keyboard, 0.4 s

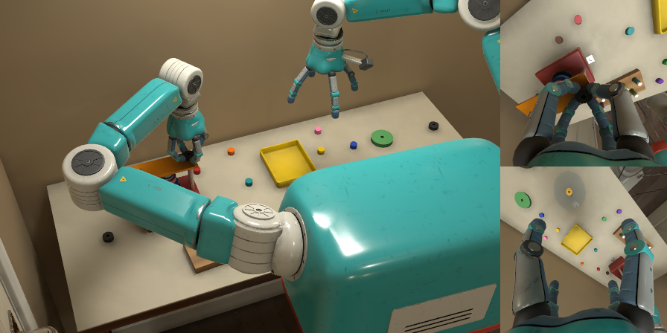R 155 925 1142, 0 100 0, -96 0 -28, 126, tips 0 -73 123, 72 0 123, 0 72 123, -72 0 123. L -141 1057 1086, 1 100 0, 80 -1 61, 19, tips 0 16 122, 16 0 122, 0 -16 122, -16 0 122. Base. Camera 1230, 0 71 70, 100 0 0

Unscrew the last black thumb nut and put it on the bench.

L> q50 x15
